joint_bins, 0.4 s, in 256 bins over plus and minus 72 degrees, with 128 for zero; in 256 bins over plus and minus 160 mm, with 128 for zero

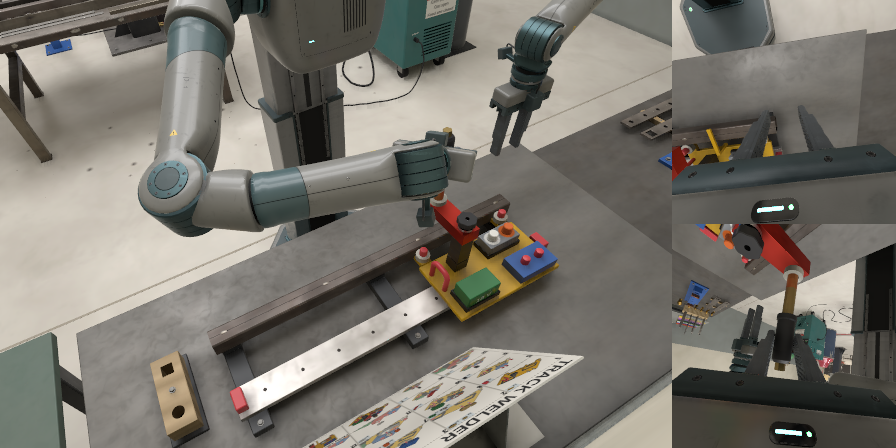R joints 69 32 -74 100 -55 70 109, 476 28 309, -50 69 -53, -79 -61 -6, 34. L joints 90 59 -111 134 74 -75 75, 424 284 177, 0 0 -100, 4 100 0, 50. Torso joints 830. Base. Camera 926 -448 835, -58 30 -76, 51 86 -5

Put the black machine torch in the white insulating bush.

121 127 125 122 124 127 119 0 128 128 128 128 128 128 128 99 128 128 128 128
